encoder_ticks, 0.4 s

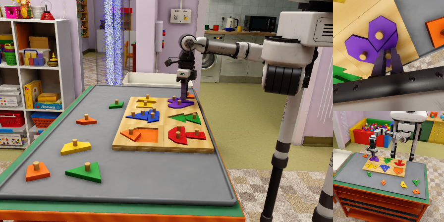R joints 113 91 -83 119 -86 96 24, 491 -344 52, 0 0 -100, -31 -95 0, 13. Torso joints 547. Base. Camera 590 780 388, -2 -94 -34, -100 1 4
3334,3078,1105,3397,1069,3140,2318,13,547,0,0,2048

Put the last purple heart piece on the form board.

3335,3072,1094,3399,1059,3133,2318,28,547,0,0,2048
